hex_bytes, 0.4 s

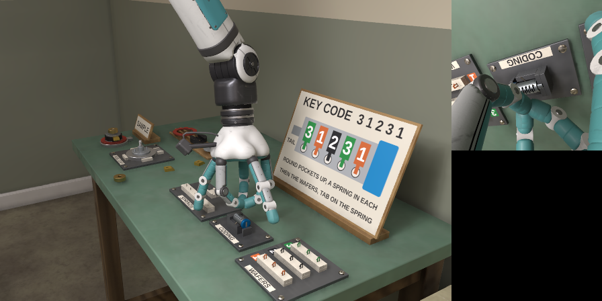R 30 378 702, 6 97 -25, 72 13 69, 0, tips 0 -5 132, 89 -29 145, 6 4 133, -6 5 134, -98 -32 141. Base. Camera 426, 0 36 93, 100 0 0

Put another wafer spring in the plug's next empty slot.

8177988665598A168BFFF80080080080080080080080080080080080084681E82C800800800
